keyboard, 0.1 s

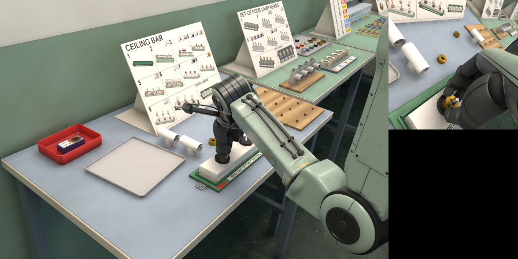R 116 555 839, 0 100 1, 25 -1 97, 17, tips 14 38 148, 31 72 149, 8 76 150, -13 52 67. Base. Camera 624, 4 50 86, 100 -7 0

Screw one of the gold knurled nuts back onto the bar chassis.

-
